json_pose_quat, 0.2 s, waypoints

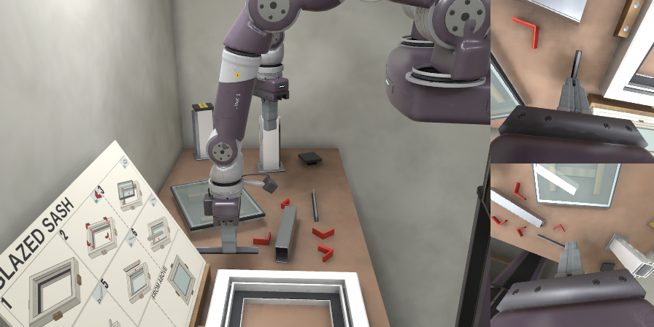R 424 -39 216, 0 -1 -100, 75 -67 0, 0. L 450 263 47, 0 0 -100, -20 98 0, 4. Base. Camera 193 1061 579, 24 -89 -38, -97 -25 -3
{"right": {"position": [0.424, -0.039, 0.216], "rotation": [0.004, 0.913, 0.409, -0.003], "gripper": 0.000}, "left": {"position": [0.450, 0.263, 0.047], "rotation": [0.001, 0.102, -0.995, 0.000], "gripper": 0.004}, "base": [0.000, 0.000, 0.000]}

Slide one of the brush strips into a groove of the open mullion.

{"right": {"position": [0.423, -0.039, 0.217], "rotation": [0.004, 0.913, 0.409, -0.002], "gripper": 0.001}, "left": {"position": [0.446, 0.254, 0.088], "rotation": [0.011, 0.126, -0.992, 0.014], "gripper": 0.000}}
